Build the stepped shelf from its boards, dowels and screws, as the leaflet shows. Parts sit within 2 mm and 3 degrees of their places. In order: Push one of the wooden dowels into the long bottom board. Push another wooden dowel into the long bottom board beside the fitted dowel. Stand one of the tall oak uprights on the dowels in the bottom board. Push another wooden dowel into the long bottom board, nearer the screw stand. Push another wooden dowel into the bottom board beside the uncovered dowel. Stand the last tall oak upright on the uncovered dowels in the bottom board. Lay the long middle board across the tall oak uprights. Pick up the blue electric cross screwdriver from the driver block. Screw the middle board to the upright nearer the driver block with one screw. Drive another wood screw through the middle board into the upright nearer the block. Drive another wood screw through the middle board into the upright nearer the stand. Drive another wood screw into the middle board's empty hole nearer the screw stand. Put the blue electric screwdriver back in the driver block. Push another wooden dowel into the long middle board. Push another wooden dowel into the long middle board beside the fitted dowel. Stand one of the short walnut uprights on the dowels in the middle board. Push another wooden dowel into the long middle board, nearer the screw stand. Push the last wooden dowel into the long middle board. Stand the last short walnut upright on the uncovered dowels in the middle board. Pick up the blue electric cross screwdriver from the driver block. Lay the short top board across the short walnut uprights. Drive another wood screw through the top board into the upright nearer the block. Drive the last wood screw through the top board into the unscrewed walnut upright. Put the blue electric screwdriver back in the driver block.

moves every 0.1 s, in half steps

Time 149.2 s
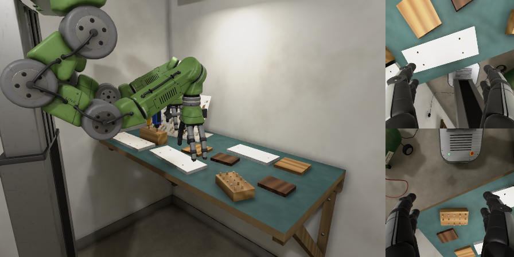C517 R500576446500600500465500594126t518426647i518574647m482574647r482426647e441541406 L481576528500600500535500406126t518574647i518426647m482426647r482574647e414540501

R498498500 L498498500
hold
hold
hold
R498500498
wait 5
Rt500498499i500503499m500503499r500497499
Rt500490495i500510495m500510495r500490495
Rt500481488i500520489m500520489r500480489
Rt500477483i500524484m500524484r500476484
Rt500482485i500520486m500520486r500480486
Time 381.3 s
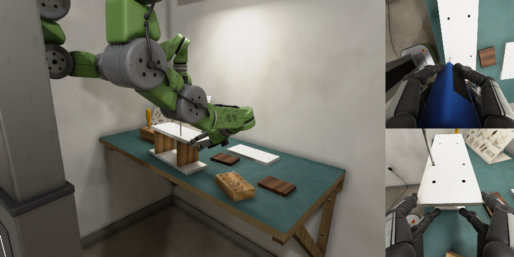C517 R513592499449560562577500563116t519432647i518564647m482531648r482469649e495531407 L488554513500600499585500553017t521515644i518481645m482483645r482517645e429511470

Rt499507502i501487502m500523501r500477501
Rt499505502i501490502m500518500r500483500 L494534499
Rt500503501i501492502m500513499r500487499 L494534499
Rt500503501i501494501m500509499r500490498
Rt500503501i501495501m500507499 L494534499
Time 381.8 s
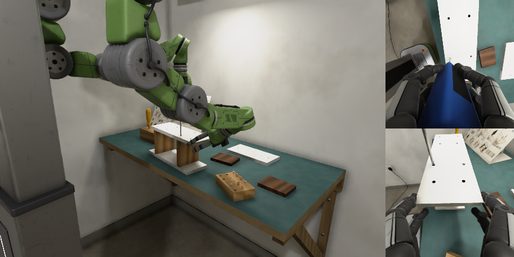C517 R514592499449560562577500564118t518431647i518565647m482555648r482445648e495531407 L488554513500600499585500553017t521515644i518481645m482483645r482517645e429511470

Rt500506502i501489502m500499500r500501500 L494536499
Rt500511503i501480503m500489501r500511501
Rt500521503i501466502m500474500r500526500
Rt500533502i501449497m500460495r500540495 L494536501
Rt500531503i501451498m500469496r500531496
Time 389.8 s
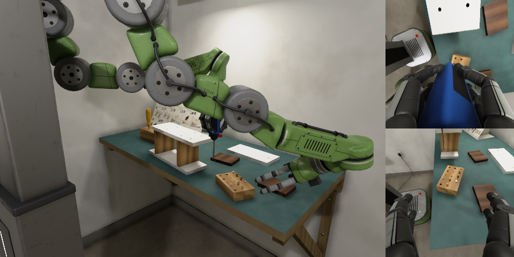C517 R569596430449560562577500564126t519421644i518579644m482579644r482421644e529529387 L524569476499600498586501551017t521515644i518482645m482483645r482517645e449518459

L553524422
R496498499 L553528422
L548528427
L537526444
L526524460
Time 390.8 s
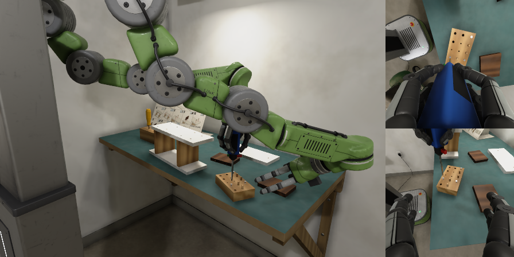C517 R569596430449560562577500564126t519421644i518579644m482579644r482421644e528529387 L538580457500600498586501551017t521515644i518482645m482483645r482517645e461518451

hold
L496496499
hold
L496498501
L496502501
L496508499
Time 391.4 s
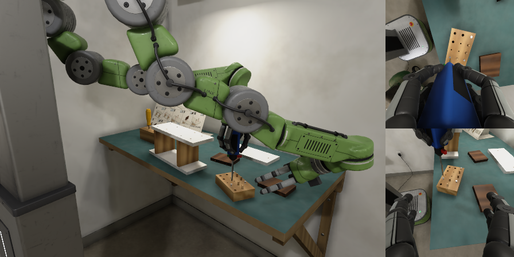C517 R569596430449560562577500564126t519421644i518579644m482579644r482421644e528529387 L538581457500600498586501551017t521515644i518482645m482483645r482517645e460519451

L496510499
L496510499
L496510499500500500500
L494510499
L494506499
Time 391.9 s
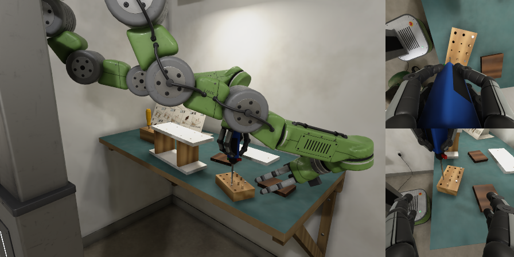C517 R569596430449560562577500564126t519421644i518579644m482579644r482421644e528529387 L538584457500600498586501551017t521515644i518482645m482483645r482517645e461520451

L494506501
hold
hold
L498502500i499547468m499547465r499453467
L496498499
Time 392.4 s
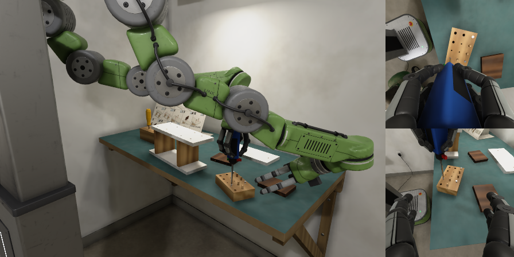C517 R569596430449560562577500564126t519421644i518579644m482579644r482421644e529529387 L538584457500600498586501551017t521515644i518482645m482483645r482517645e461520451

L496498499
hold
hold
hold
R486498508 L496490499
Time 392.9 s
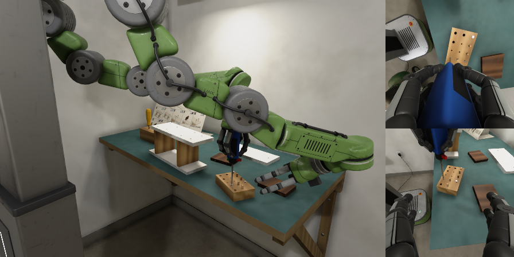C517 R569596430449560562577500564126t519421644i518579644m482579644r482421644e529529387 L538584457500600498586501551017t521515644i518482645m482483645r482517645e461520451

R472498517 L496482499
R450496529498500500500 L498466500
R430494540496500497500 L496454499
R410494548496500497500 L494444501
R399492553498500500500 L491440502
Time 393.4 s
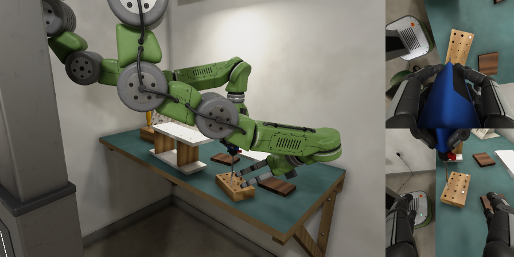C517 R553595440450563560577501563126t519421644i518579644m482579644r482421644e513534390 L538575457500600498586501551017t521515644i518482645m482483645r482517645e460517451

R396490554 L489438516
R400488555500500500500e412522502 L484436532
R415488564e431516501 L471434556i499547468m499547465r499453467e498486512
R429486576 L460430576i499547468m499547465r499453467
R449482590 L453430589i499547468m499547465r499453467
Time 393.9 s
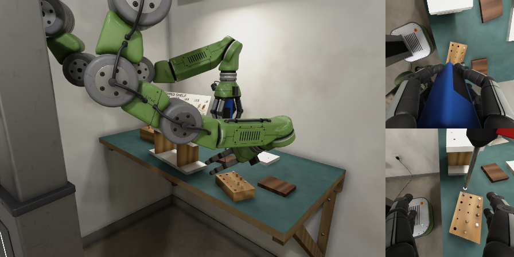C517 R531592457451564559577501563126t519421644i518579644m482579644r482421644e492538391 L531558470501600498586501551017t521515644i518482645m482483645r482517645e457513456

R463478601 L452430597i499547468m499547465r499453467
R468476608504502501500 L451430601i499547468m499547465r499453467
R468474606506502501500 L449434600i499547468m499547465r499453467
R466476597 L447440602i499547468m499547465r499453467
R466480585504500503500 L444446606i499547468m499547465r499453467
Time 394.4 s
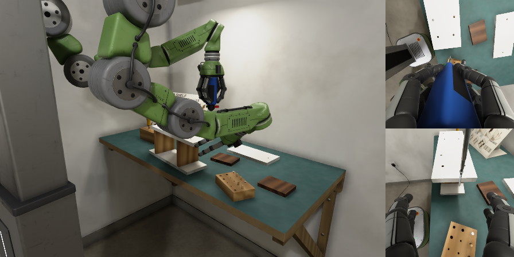C517 R522586484450562561577500563126t519421644i518579644m482579644r482421644e492537398 L519542496501600497586501551017t521515644i518482645m482483645r482517645e451503467

R469488568 L443452610i499547468m499547465r499453467
R475498548504500501500e505502515 L444456608i499547468m499547465r499453467e480450551
R482504529e500510510 L447460600i499547468m499547465r499453467
R491504515e501508506 L453464587i499547468m499547465r499453467
R495504503e502502502 L464474563i499547468m499547465r499453467
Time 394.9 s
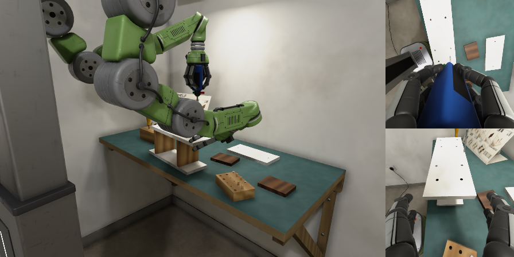C517 R517586494450560562577500563126t519421644i518579644m482579644r482421644e493538402 L506532523500600497586501551017t521515644i518482645m482483645r482517645e446492480

L477482538i498547468m499547465r499453467
L489500516i498547468m499547465r498453467
L495516503i498547468m499547465r498453467e503520507
Re502500502 L496536497i498547468m499547465r498453467e504538503
L496546497i498547468m498547465r498453467
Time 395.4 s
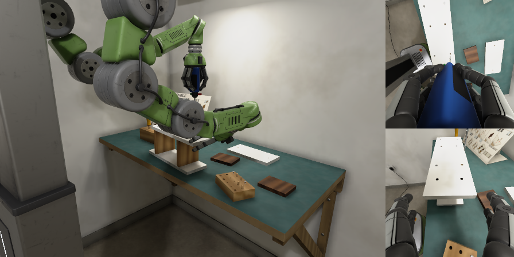C517 R517587494450560562577500563126t519421644i518579644m482579644r482421644e493539402 L504536526500600498586501551017t521515644i518482645m482483645r482517645e445494482

L498538500i498547468m498547465r498453467
L498528498i498547468m498547465r498453467
L496512497i498547468m498547465r498453467
Li498547468m498547465r498453467
Li498547468m498547465r498453467
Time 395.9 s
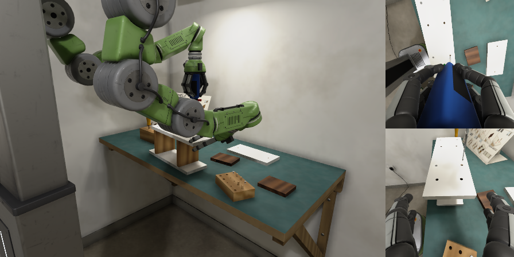C517 R517587494450560562577500563126t519421644i518579644m482579644r482421644e493538402 L504542526500600498586501551017t521515644i518482645m482483645r482517645e444499482

Li498547468m498547465r498453467
Li498547468m498547465r498453467
R496500501 Li498547468m498547465r498453467
R493504505 Li498547468m498547465r498453467
R488510508 Li498547468m498547465r498453467
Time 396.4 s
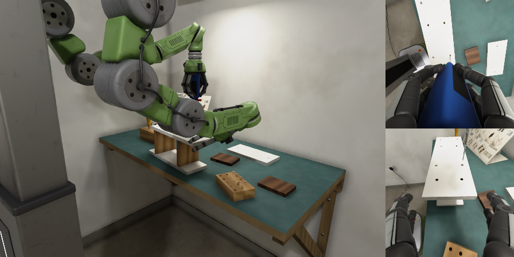C517 R517588495450560562577500563126t519421644i518579644m482579644r482421644e493538403 L504542526500600498586501551017t521515644i518482645m482483645r482517645e444499482

R486512512 Li498547468m498547465r498453467
R485514516500502500500 Li498547468m498547465r498453467
R485514516 Li498547468m498547465r498453467
R488512510 Li498547468m498547465r498453467
R491508506 Li498547468m498547465r498453467
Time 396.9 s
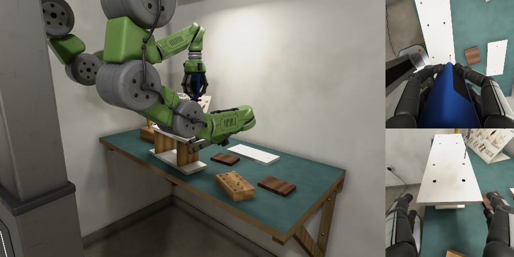C517 R514591498450560562578500563126t519421644i518579644m482579644r482421644e492539404 L504542526500600498586501551017t521515644i518482645m482483645r482517645e444499482

Li498547468m498547465r498453467
Li498547468m498547465r498453467
Li498547468m498547465r498453467
Rt500506503i500496503m500496503r500508503 Li498547468m498547465r498453467
Rt500512503i500490503m500491503r500514503 Li498547468m498547465r498453467
Ri500488503m500489503r500514502 Li498547468m498547465r498453467
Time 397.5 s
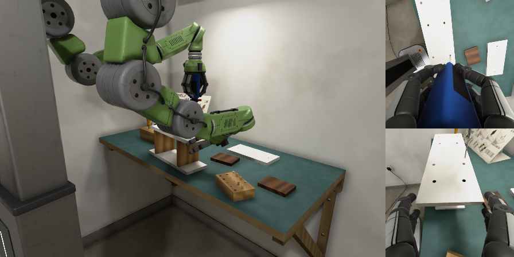C517 R513592499450560562578500563126t519430647i518573646m482573646r482431647e492539404 L504542526500600498586501551017t521515644i518482645m482483645r482517645e444499482

Rt500507500i500489501m500489501r500510500 Li498547468m498547465r498453467
Ri500490500m500489500r500503500 Li498547468m498547465r498453467
Rt500496500i500501500m500496500r500504500 Li498547468m498547464r498453467
Rt500490498m500496500 Li498547468m498547464r498453467
Rt500515503i500475503m500478502r500524502 Li498547468m498547464r498453467
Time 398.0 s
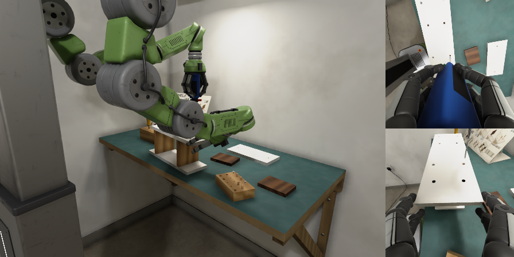C517 R513592499450560562578500563125t519427646i518567647m482561647r482440647e492539404 L504542526500600498586501551017t521515644i518482645m482483645r482517645e444499482

Rt500537503i500447498m500451497r500548496 Li498547468m498547464r498453467
Rt500552500i500429487m500436486r500564485 Li498547468m498547464r498453467
Rt500546499i500434488m500455487r500545487 Li498547468m498547464r498453467
Rt500537501i500444494m500489498r500510498 Li498547468m498547464r498453467
Rt500529502i500455498m500518508r500482508 Li498547468m498547464r498453467
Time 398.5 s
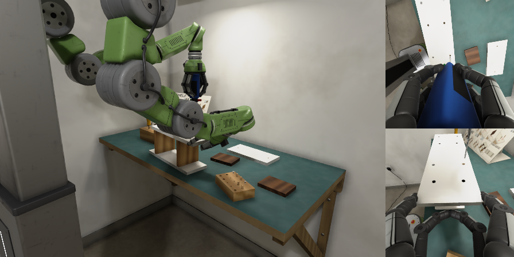C517 R513592499450560562578500563114t519433647i518563647m482508642r482493641e492539404 L504542526500600498586501551017t521515644i518482645m482483645r482517645e444499482

Rt499520503i500467501m500528509r500472509 Li498547468m498547464r498453467
Rt499512503i500479502m500534506r500467506 Li498547468m498547464r498453467
Rt499508503i500486502m500529502r500471503 Li498547468m498547464r498453467
Rt499505502i500489501m500522499r500478500 Li498547468m498547464r498453467
Rt500505502i500492501m500515499r500485499 Li498547468m498547464r498453467
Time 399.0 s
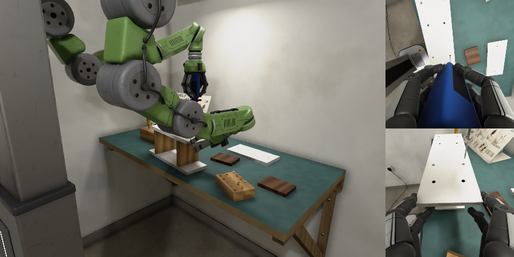C517 R513592499450560562578500563117t519431646i518564647m482549649r482452649e493539404 L504542526500600498586501551017t521515644i518482645m482483645r482517645e444499482

Rt500504501i500494501m500511498r500490498 Li498547468m498547464r498453467
Rt500504501i500495501m500508499r500492499 Li498547468m498547464r498453467
Rt500503501i500496501m500506499r500494499 Li498547468m498547464r498453467
Rt500505502i500491502m500499500r500501500 Li498547468m498547464r498453467
Rt500511503i500482503m500489501r500511501 Li498547468m498547464r498453467
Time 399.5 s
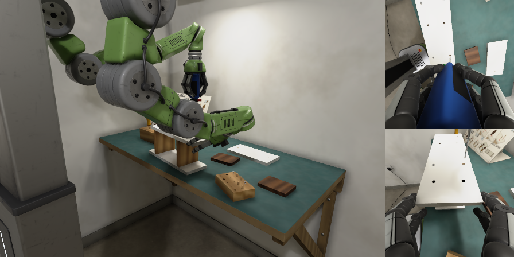C517 R513592499450560562578500563117t519431647i518564647m482557648r482444648e493539404 L504542526500600498586501551017t521515644i518482645m482483645r482517645e444499482

Rt500522503i500466502m500473500r500527500 Li498547468m498547464r498453467
Rt499535502i500448496m500456495r500543494 Li498547468m498547464r498453467
Rt499536502i500446496m500463494r500537494 Li498547468m498547464r498453467
Rt500526502i500457499m500487498r500512498 L498498498i498547468m498547464r498453467
Rt500517503i500469502m500515504r500485504 L498502498i498547468m498547464r498453467
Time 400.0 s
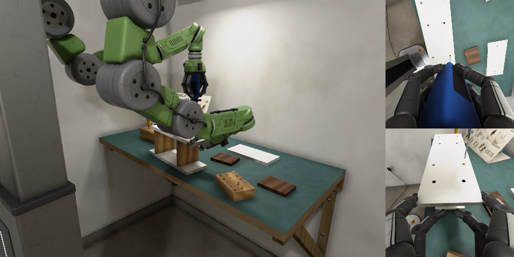C517 R513592499450560562578500563115t519433647i518564647m482517645r482484645e492539404 L504542526500600498586501551017t521515644i518482645m482483645r482517645e444500482

Rt500511502i500478502m500529505r500471505 L498506498i498547468m498547464r498453467
Rt499508502i500484502m500528503r500472503 L499508496i498547468m498547464r498453467
Rt499506502i500488502m500521500r500479500 L497510495500502500500i498547468m498547464r498453467
Rt499504502i500491502m500515499r500485499 L497510495i498547468m498547464r498453467
Rt500503501i500493501m500511498r500489498 L496508497i498547468m498547464r498453467
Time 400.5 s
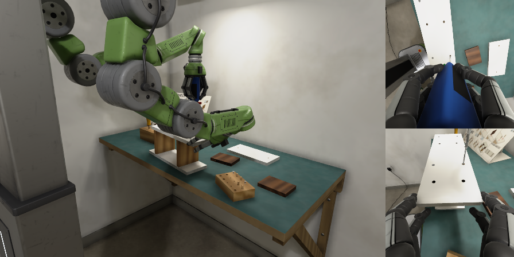C517 R513592499450560562578500563118t518431646i518565647m482551649r482449649e493539404 L504545526500600497586501551017t521515644i518482645m482483645r482517645e444502482

Rt500503501i500494501m500508499r500492499 L498504498i498547468m498547464r498453467
Rt500502501i500495501m500506499r500494499 Li498547468m498547464r498453467
Rt500504501i500492502m500502500r500498500 L498498500i498547468m498547464r498453467
Rt500508502i500486502m500494500r500507500 Li498547468m498547464r498453467
Rt500517503i500472502m500479501r500521501 Li498547468m498547464r498453467
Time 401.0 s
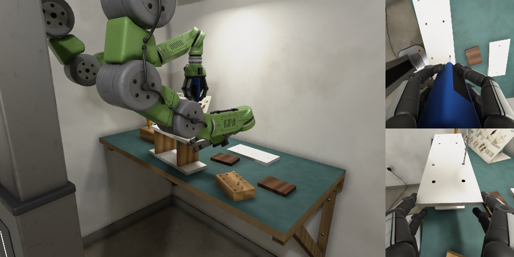C517 R513592499450560562578500563116t519432647i518564647m482554648r482447648e492539404 L504546526500600497586501551017t521515644i518482645m482483645r482517645e444503482

Rt500530503i500453499m500462497r500538497 L496496497t498468481i498547468m498547464r498453467
Rt500534503i500447497m500461495r500539495 Li498547468m498547464r498453467
Rt500525503i500460500m500485498r500515498 L496498497i497547468m498547464r498453467
Rt500516503i500472503m500512503r500488503 L496500497i497547468m498547464r497453467
Rt499510502i500481502m500527504r500473504 L498504498i497547468m498547464r497453467
